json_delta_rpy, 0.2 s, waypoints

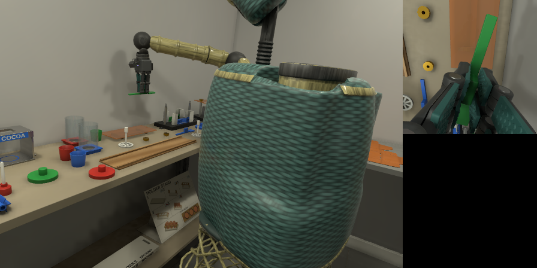R 774 -7 232, 2 -8 -100, 100 1 2, 11. Base. Camera -460 670 404, 72 -64 -26, -64 -76 10

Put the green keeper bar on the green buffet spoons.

{"arm": {"position": {"x": 23.2, "y": -59.5, "z": -6.3}, "rotation": {"roll": -2.2, "pitch": 0.1, "yaw": 4.0}, "grip": 0.05}}
